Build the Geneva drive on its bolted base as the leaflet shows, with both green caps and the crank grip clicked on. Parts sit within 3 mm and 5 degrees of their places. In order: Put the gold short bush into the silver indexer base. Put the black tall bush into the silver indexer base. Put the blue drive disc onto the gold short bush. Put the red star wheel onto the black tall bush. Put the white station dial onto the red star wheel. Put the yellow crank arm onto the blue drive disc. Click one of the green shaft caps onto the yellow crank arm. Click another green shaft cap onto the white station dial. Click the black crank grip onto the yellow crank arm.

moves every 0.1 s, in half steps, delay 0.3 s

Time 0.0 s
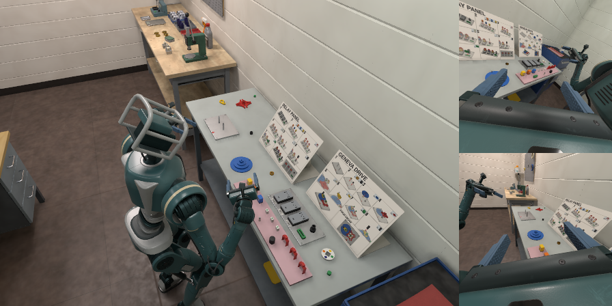C542 R510749486497510599595469506110e482811419 L443751580587514452456478413110e368804573

hold
B500501500
B501503499
B502505498
B503508498
B504511497
B505513496
B506516495
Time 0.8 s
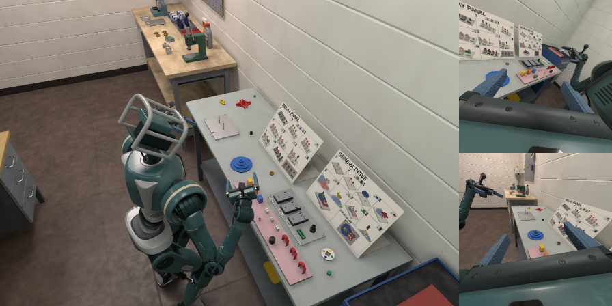C542 R510749487498510599595469505110e481811420 L443750581587514452456478413110e367804575

B506518495
B507520494
B508522493
B509525493
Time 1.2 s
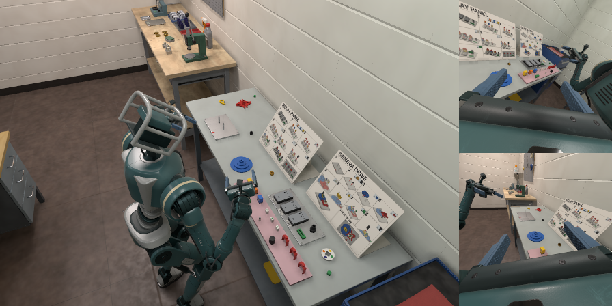C542 R508749492499510599595469504110e478811426 L443750587586514451455478414110e367804583

B510527492
B511529492
B511531491
B511532491
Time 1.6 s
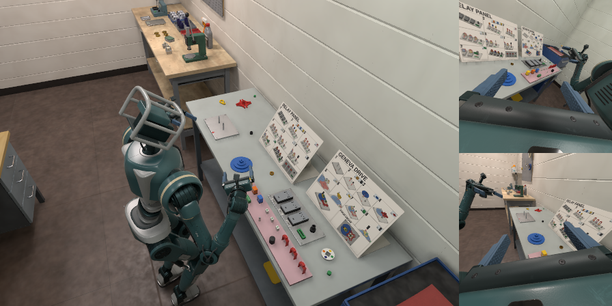C542 R505749501501510599595469502110e474811436 L442751597585514449453478415110e366804594

B512534490
B513535490
B513536489
B514537489
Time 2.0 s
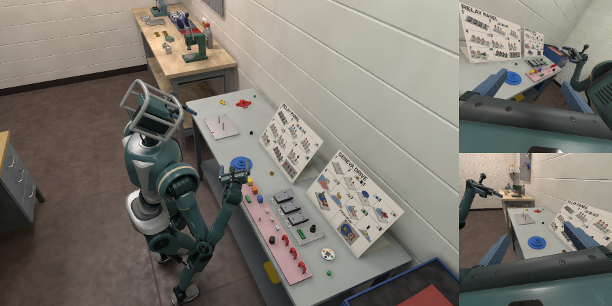C542 R501749512504510599595468500110e468811448 L441750610584514447450478416110e365804610

B514537489
B514538489
B514539488
B514540488
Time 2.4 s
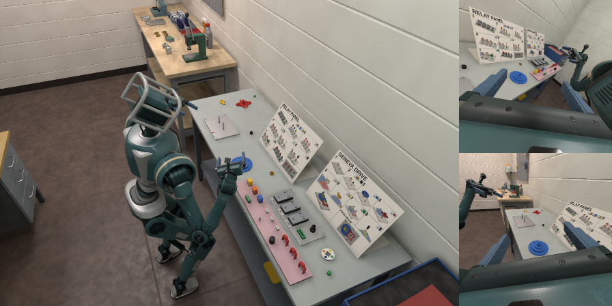C542 R498749526507510599595468497110e462811463 L441750626582514444448478418110e365804628

B514539489
B515539489
B515539488
B514538488
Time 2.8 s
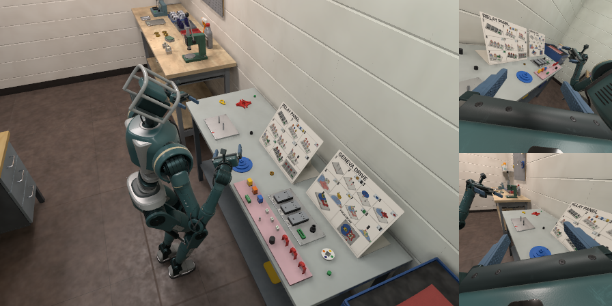C542 R494749540511510599595469493110e457811479 L441751642580514441445478420110e365804647

B514538489
B514538489
B513537489
B513535490
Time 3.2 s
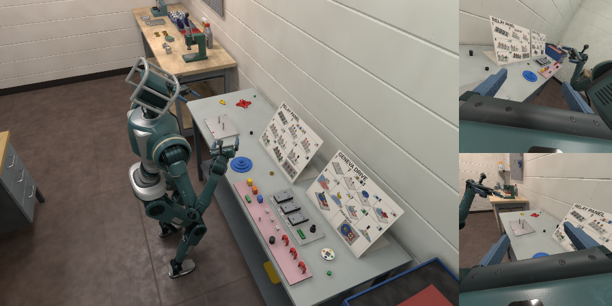C542 R491749555514510598594469490110e452811495 L442751659578514439442478422110e366804666

B512534490
B512533490
B511531491
B511529492
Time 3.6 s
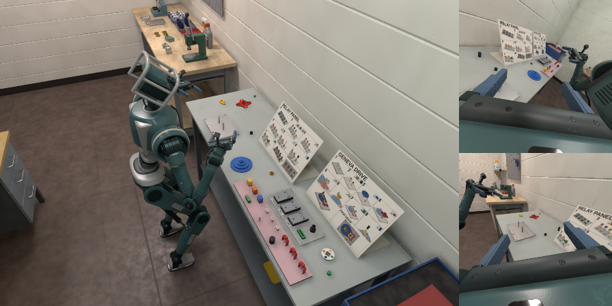C542 R489749568517510598594468487110e447811510 L443750674576514436439478424110e367804684

B510528492
B509526492
B508523493
B508521494
